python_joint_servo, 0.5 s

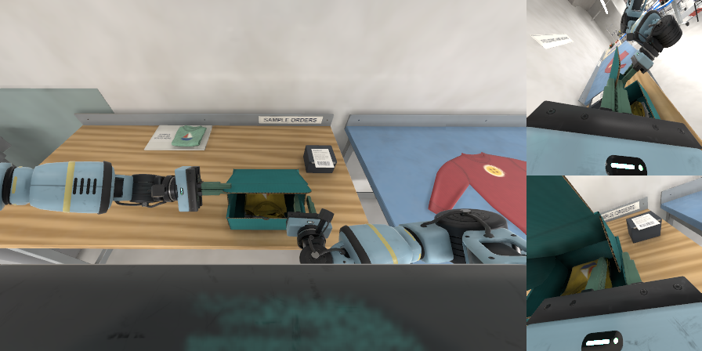R joints 65 34 -108 125 -31 -99 107, 414 -124 140, 97 -3 -24, -4 -100 -6, 29. L joints 101 52 -129 108 -147 -45 161, 387 96 240, 1 -100 -1, -61 0 -80, 2. Torso joints 505. Base. Head 0 50. Camera 107 0 626, 64 0 -77, 0 -100 0
right.servo_j([1.128, 0.594, -1.885, 2.176, -0.546, -1.724, 1.862])
right.gripper.move(0.029)
left.servo_j([1.768, 0.908, -2.253, 1.883, -2.566, -0.782, 2.809])
left.gripper.move(0.002)
torso.move(0.505)
base.move(0.000, 0.000, 0.000)
head.move(0.000, 0.871)

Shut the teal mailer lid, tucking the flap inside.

right.servo_j([1.054, 0.608, -1.881, 2.286, -0.636, -1.811, 1.771])
left.servo_j([1.768, 0.908, -2.253, 1.884, -2.565, -0.781, 2.809])
left.gripper.move(0.003)
